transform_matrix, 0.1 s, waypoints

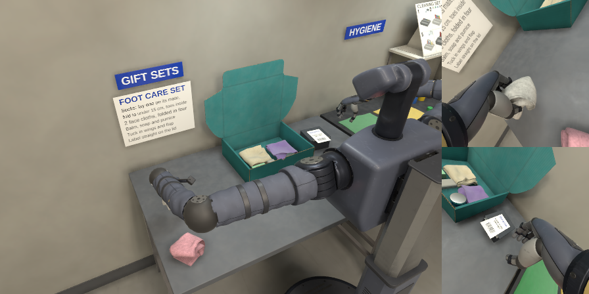R 534 -387 1003, 0 0 -100, 94 33 0, 40, tips 15 19 124, 21 74 125, 4 74 125, -12 75 122, -28 77 109. L 478 530 919, -2 1 -100, -88 47 2, 20, tips 15 -30 124, 21 -66 126, 4 -65 125, -13 -61 122, -28 -63 109. Base. Camera -423 731 1809, 74 -33 -58, -43 -90 -3
right matrix: -0.334 0.943 0.001 0.534 0.943 0.334 -0.002 -0.387 -0.003 0.000 -1.000 1.003; gripper: 0.040; thumb: 0.015 0.019 0.124; index: 0.021 0.074 0.125; middle: 0.004 0.074 0.125; ring: -0.012 0.075 0.122; little: -0.028 0.077 0.109
left matrix: -0.468 -0.884 -0.018 0.478 -0.884 0.468 0.009 0.530 0.000 0.020 -1.000 0.919; gripper: 0.020; thumb: 0.015 -0.030 0.124; index: 0.021 -0.066 0.126; middle: 0.004 -0.065 0.125; ring: -0.013 -0.061 0.122; little: -0.028 -0.063 0.109
base: 0.000 0.000 0.000

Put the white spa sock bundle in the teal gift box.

right matrix: -0.334 0.943 0.001 0.534 0.943 0.334 -0.002 -0.387 -0.002 0.000 -1.000 1.003; index: 0.021 0.074 0.126; middle: 0.004 0.075 0.125; little: -0.027 0.079 0.109
left matrix: -0.437 -0.899 -0.013 0.499 -0.899 0.437 0.007 0.485 0.000 0.015 -1.000 0.947; gripper: 0.019; thumb: 0.015 -0.032 0.124; little: -0.028 -0.064 0.109
base: 0.000 0.000 -0.001
